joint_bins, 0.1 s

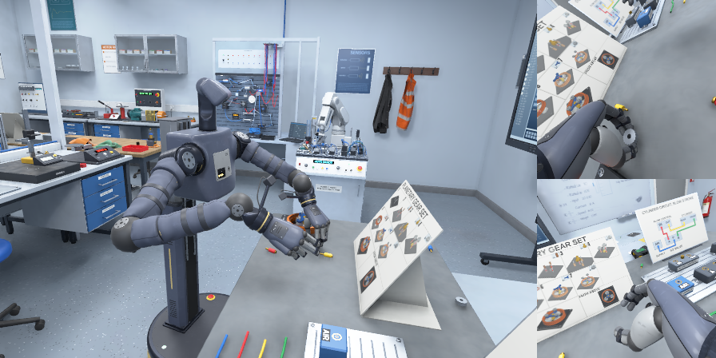R joints 21 65 -10 110 65 -50 70, 584 -332 149, 36 68 -64, 89 -46 0, 35, tips 15 22 124, 24 71 125, 6 72 125, -10 40 66, -21 39 60. L joints 61 15 -69 98 40 -75 37, 535 -64 17, 0 1 -100, -81 59 0, 20, tips 15 -28 124, 24 -65 126, 6 -63 125, -10 -40 60, -21 -40 54. Torso joints 643. Base. Camera 771 -1105 562, -36 89 -28, 92 38 3

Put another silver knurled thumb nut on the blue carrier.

128 128 128 128 128 128 128 92 128 128 128 128 128 128 128 128 128 128 128 128 128 128 128 131 129 131 131 131 123 128 15 128 128 128 128 128 128 128 128 128 128 127 127 128 127 127 128 128 128 128
